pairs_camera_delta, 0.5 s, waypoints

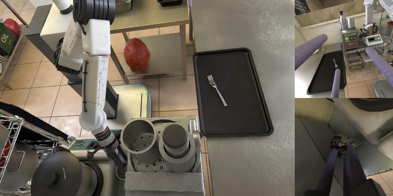R -110 282 823, 40 83 39, -88 24 41, 33. L 171 -485 900, -8 91 -40, -98 -1 19, 116. Camera 940, -19 -47 -86

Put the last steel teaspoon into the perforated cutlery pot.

R: position x=+0 y=+0 z=-1 grip=+10 | L: position x=+0 y=+0 z=+0
